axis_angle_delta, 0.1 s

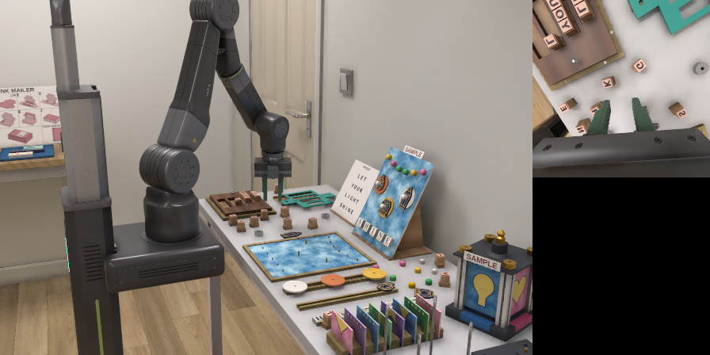R 395 126 87, 3 11 -99, 94 -34 -1, 33. Base. Camera -217 -1478 653, 33 90 -28, 94 -35 -1

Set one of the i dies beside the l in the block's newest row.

position: 2.6 -5.7 0.4; rotation: 0.25 -0.17 -0.95 8.5
